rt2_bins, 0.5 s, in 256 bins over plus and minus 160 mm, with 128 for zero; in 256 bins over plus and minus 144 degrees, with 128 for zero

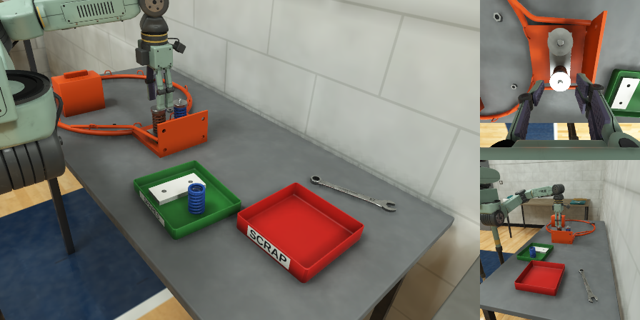R 612 242 138, 0 0 -100, 0 -100 0, 56. Base. Camera 150 -565 536, 59 60 -54, 74 -67 7

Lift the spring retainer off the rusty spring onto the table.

0 128 128 116 128 128 128 178 128 128 128
